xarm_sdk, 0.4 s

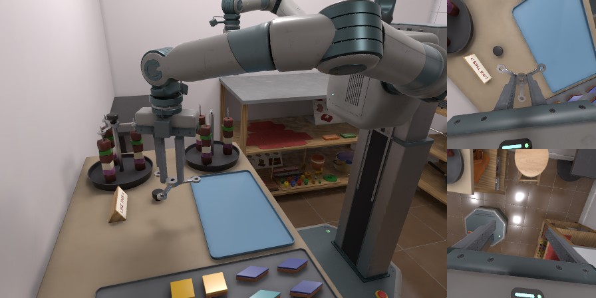R 408 -444 237, 0 0 -100, 0 -100 0, 128. L 743 229 125, 1 1 -100, -93 36 0, 29. Base. Camera 775 837 496, -23 -87 -44, -97 25 1
right.set_servo_cartesian([408.5, -443.6, 236.5, -179.9, 0.2, 0.0])
right.set_gripper_position(850)
left.set_servo_cartesian([743.3, 229.4, 125.1, -179.8, 0.5, -111.2])
left.set_gripper_position(194)
base.move(0.0, 0.0, 0.0)

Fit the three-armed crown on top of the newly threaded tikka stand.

right.set_servo_cartesian([408.3, -443.9, 236.6, -179.8, 0.1, 0.0])
left.set_servo_cartesian([694.8, 139.7, 186.7, -180.0, 0.1, -114.6])
left.set_gripper_position(156)
base.move(0.1, -0.2, 0.0)
